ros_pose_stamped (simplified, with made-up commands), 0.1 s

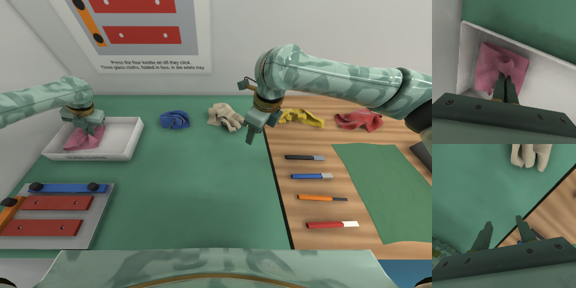R 455 -123 932, 0 1 -100, 77 -64 -1, 50. L 548 517 835, -5 41 -91, 11 -90 -42, 3. Base. Head 0 55. Camera 168 0 1291, 57 0 -82, 0 -100 0
right_pose: {position: {x: 0.4551, y: -0.1228, z: 0.9318}, orientation: {x: -0.905, y: -0.425, z: -0.002, w: 0.006}}
right_gripper: {position: 0.0505}
left_pose: {position: {x: 0.5477, y: 0.5174, z: 0.8350}, orientation: {x: -0.975, y: -0.057, z: 0.014, w: 0.213}}
left_gripper: {position: 0.0027}
base: {forward: 0.0000, left: 0.0000, turn_left: 0.000}
head: {pan: -0.001, tilt: 0.960}

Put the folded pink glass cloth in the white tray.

right_pose: {position: {x: 0.4551, y: -0.1229, z: 0.9319}, orientation: {x: -0.905, y: -0.425, z: -0.002, w: 0.007}}
left_pose: {position: {x: 0.5472, y: 0.5155, z: 0.8343}, orientation: {x: -0.975, y: -0.057, z: 0.014, w: 0.213}}
left_gripper: {position: 0.0048}
base: {forward: 0.0002, left: 0.0000, turn_left: 0.000}
head: {pan: -0.004, tilt: 0.961}
